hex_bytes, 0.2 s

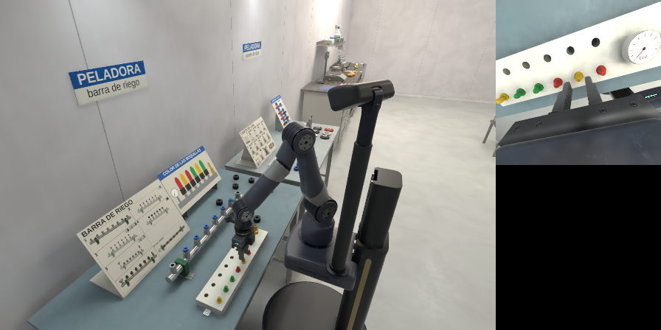R -26 849 810, -1 100 0, 43 1 90, 28. Base. Camera 925, 0 47 88, 100 1 0

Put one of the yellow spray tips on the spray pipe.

80080680B800800800BEB800800800
